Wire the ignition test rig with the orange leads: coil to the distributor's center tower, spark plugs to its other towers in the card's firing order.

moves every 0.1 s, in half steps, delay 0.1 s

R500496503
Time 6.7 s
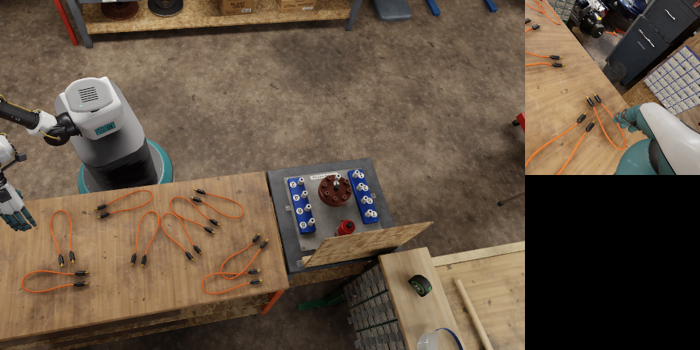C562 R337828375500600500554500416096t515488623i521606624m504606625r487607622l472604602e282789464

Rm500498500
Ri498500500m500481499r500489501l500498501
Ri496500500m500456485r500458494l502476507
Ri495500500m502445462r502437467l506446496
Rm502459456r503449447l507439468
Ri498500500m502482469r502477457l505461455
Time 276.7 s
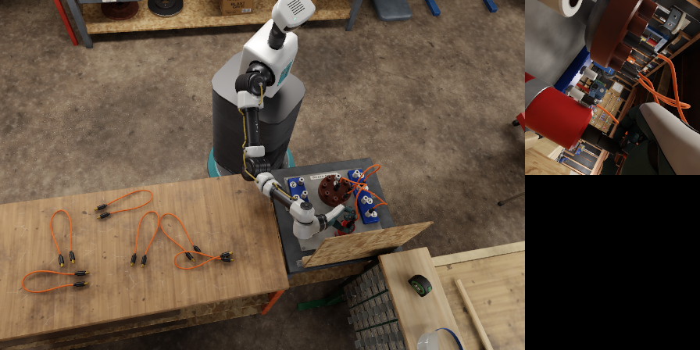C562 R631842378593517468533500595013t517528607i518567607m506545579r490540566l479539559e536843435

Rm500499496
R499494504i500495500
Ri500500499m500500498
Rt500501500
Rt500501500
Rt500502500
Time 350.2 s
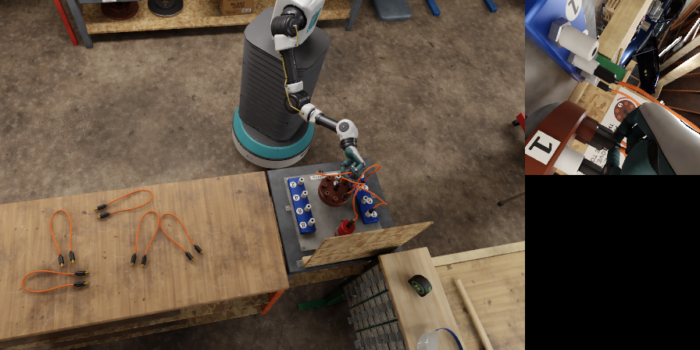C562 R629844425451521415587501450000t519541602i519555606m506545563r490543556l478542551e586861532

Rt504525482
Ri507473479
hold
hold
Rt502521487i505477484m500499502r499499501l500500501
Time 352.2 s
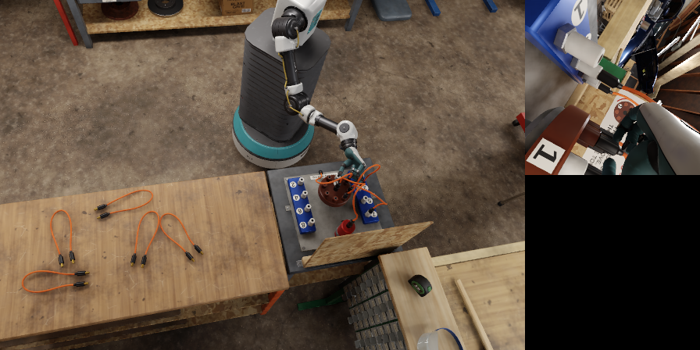C562 R630848425451518415587500450013t517528606i517567608m506545579r490540566l479539560e585863534

Rm500500501
Rm500499500
Rm500498498
Rm500497498
Rm500497497
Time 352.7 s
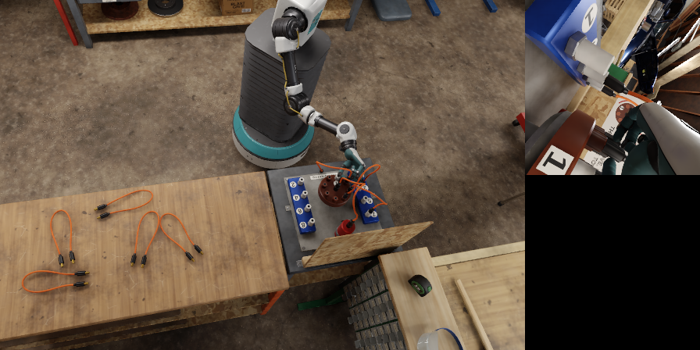C562 R630849425451517415587501450014t517528606i517567608m506546581r490540566l479539560e585864534

Rm500497496
Rt500505500i500495500m500498495
R492496507t500501500i501495500m500499495
R490492507498498499500i501495500m500499497
R491492506t500499500i501495500
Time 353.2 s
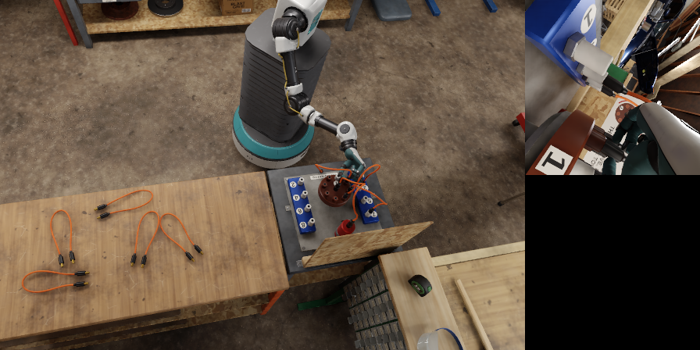C562 R630848426451517415587501450010t517529607i518563608m506545575r490540566l479539560e584864534

Ri500499500
Rt501508496i501491495m500500499r500500499l500500499
Rt502520490i503481487m500500497r500500497l501500497
Rt504529483i507474479
Rt504526483i507473477m500500497r500500497l501501497
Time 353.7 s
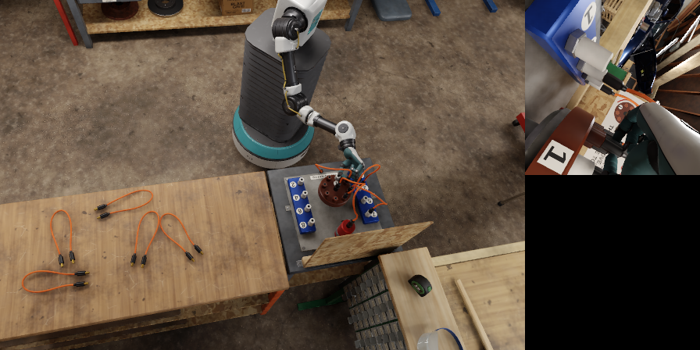C562 R629848426451517414587500451003t518534604i519560608m506544573r490540565l479539559e583864534

Rt504526484i506472477m500500497r500500497l501500498
Ri507471477m500500497l500500498
Rt504525483m500500497r500500497l500500498
Rm500500497l500500498
hold
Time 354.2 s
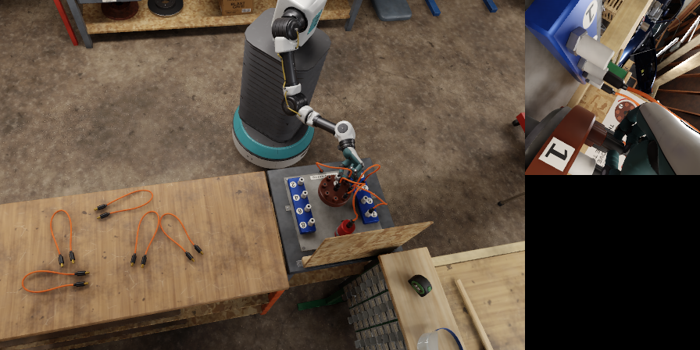C562 R628848426451517414587500451000t518538603i518561607m506544568r490540560l479540555e583865534

R499498502m500500497r500501498l500501498
R498498503
R496490505497500500500
R496486505m500501498r500501498l500501499
hold
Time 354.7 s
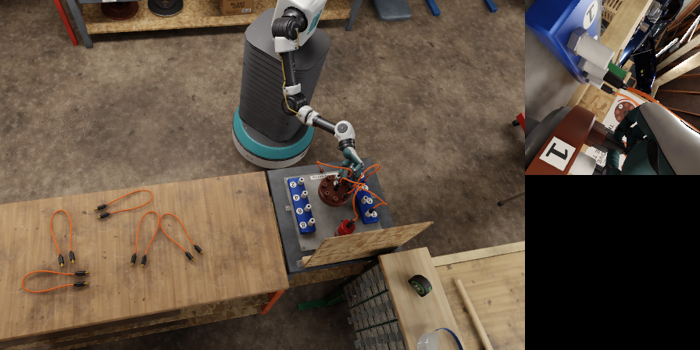C562 R628848426452517414587500451000t518538603i518562608m506544564r490541558l478541552e582865534

hold
R499494504t502521487i506472480r500501500
R499500504t500509495i502486493
R500500503t500499500i500500501r500499500
R503498502t500497501i500502500r500499500
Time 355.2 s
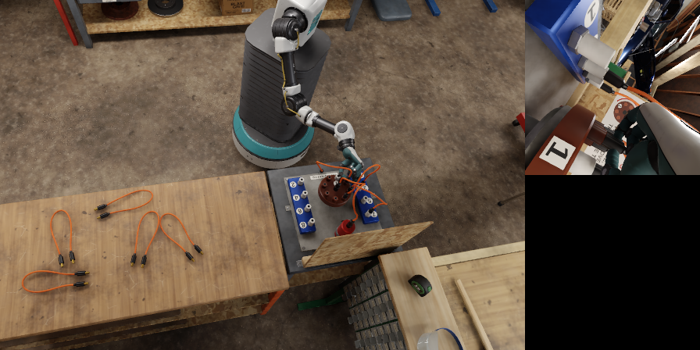C562 R628848426452516414587499451001t518538603i518562608m506545562r490542556l478541551e582865534

R507496510t501496501i500504499
R511494518t499491503i499507499m500499505r500500503l501498502
R516490532t498489503i499506499m500498507r500499504l501498503
R521484540t498492502i499503500m500499508r500499507l500498505
R523480544t499497500m500500506l500499504
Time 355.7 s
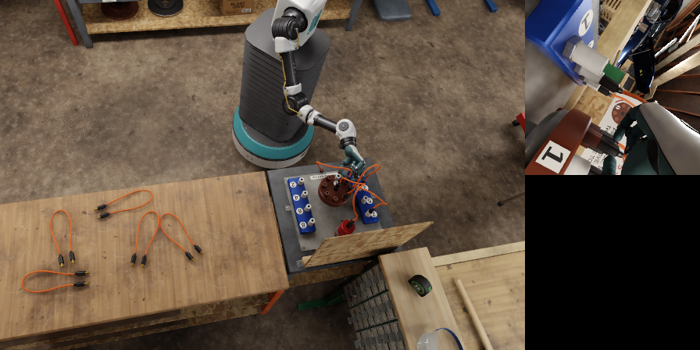C562 R630847429452516414587499451013t518528606i517569608m506544567r490541559l479540553e584866536

R519478539i500499500m500500505r500500504
R512484524t500501500m500500503l501500502
Ri500499500r500500502
Rl500500502
hold
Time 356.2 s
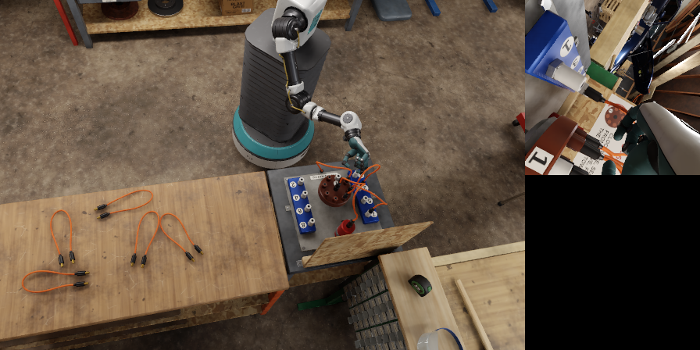C562 R635844436452516414587499451016t517525606i517569608m506543574r491540565l479539558e588867540

hold
R510504530504486498500
R522512558506472495500
R530520584509460494500
R535524595510454493500
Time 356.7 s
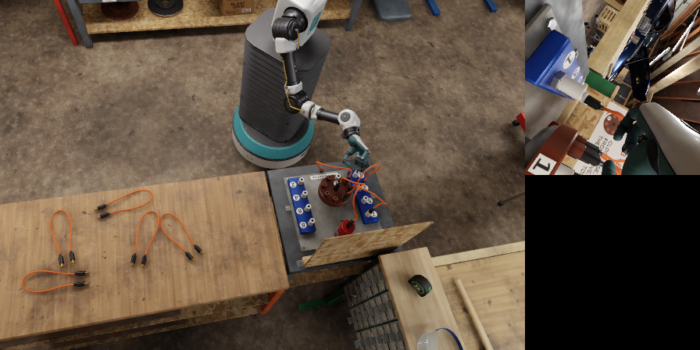C562 R637846441460519410591499459015t517525607i517569608m506543574r491540566l478539559e585870542

R539530603511448491500
R541530604511448491500
R542530602511446491500
R543530601514446491500
R541530599514446491500
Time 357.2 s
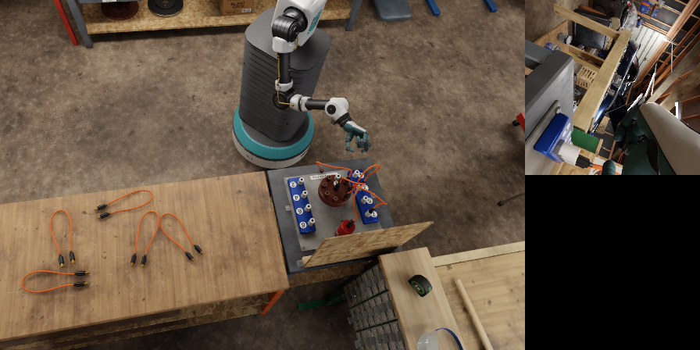C562 R649854466504529404600494502015t517525607i517569608m506543574r491540566l478539559e572880555

R543530601513446492500
R542532598511448491500
R542532598513446489500
R541532597514446491500
R540530594513448492500
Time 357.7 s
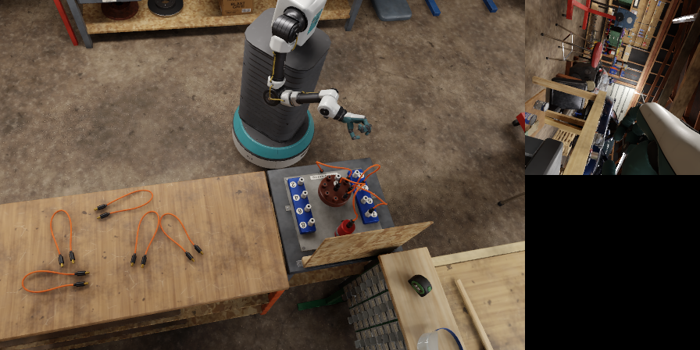C562 R661863492548537420588484546015t517526607i517569608m506543574r491540566l478539559e561882561

R537526582510454493500
R531520562509464494500
R518512536507478498500
hold
hold
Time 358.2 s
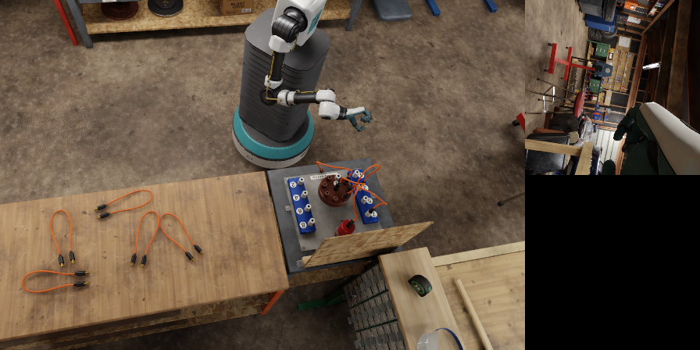C562 R670869511574539445566475571015t517525607i517569608m506543574r491540566l478539559e558882561

hold
hold
hold
R502498501
hold
hold
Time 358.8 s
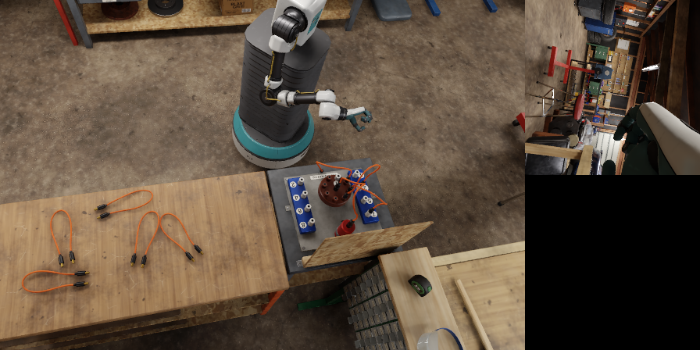C562 R671870511574539446566475571015t517525607i517569608m506543574r491540566l478539559e558882560

hold
B500499500
B498495500
B496489500
B495483500
B494477500
